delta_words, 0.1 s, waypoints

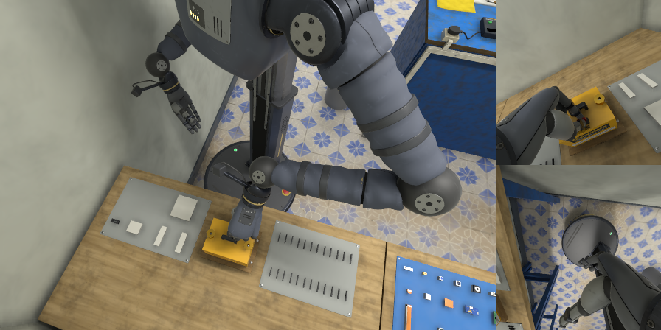R -199 776 527, 61 37 -70, -21 93 31, 96, tips 15 -12 123, 21 106 124, 4 106 125, -13 107 122, -28 104 102. L -48 740 162, -21 98 5, 26 1 97, 0, tips 15 -40 123, 16 -53 125, 7 -45 63, -10 -43 56, -22 -42 51. Base. Camera 847, -1 90 44, 100 1 0

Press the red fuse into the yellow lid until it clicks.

R near 1 tipaway 0 L right 1 down 10 away 1 tipaway 0t505465480i508535478m500500500r500500500l501501501 B500500500
